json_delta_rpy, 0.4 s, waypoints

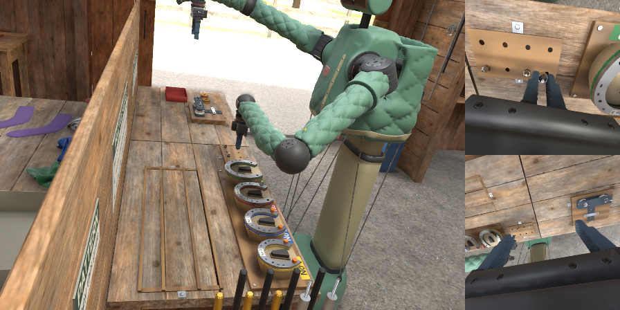R 755 -269 1370, 0 0 -100, 0 -100 0, 110. L 536 13 938, 1 -1 -100, 14 99 -1, 14. Base. Camera 977 1530 1664, -24 -86 -44, -97 19 15

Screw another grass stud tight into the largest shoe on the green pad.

{"right": {"position": {"x": 0.4, "y": -1.4, "z": -0.4}, "rotation": {"roll": 0.0, "pitch": 0.1, "yaw": 0.0}}, "left": {"position": {"x": -27.3, "y": 93.6, "z": 21.4}, "rotation": {"roll": 0.6, "pitch": 0.1, "yaw": 48.7}, "grip": 0.09}}
